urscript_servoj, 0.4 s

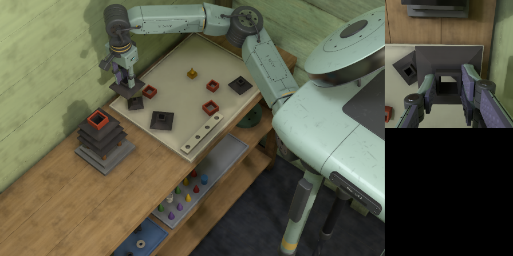R joints 26 105 -83 81 -76 99 -40, 774 155 944, 0 0 -100, 99 12 0, 29. Torso joints 613. Base. Camera -179 793 2247, 42 -41 -81, -70 -71 -1
servoj([0.4611, 1.8286, -1.4522, 1.4222, -1.3329, 1.7259, -0.6959])
rq_move(193)
set_torso([0.613])
set_base([0.000, 0.000, 0.0000])

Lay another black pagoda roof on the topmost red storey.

servoj([0.2723, 1.8834, -1.4460, 1.3381, -1.2892, 1.7607, -0.5620])
rq_move(213)
set_base([0.000, 0.000, -0.0001])
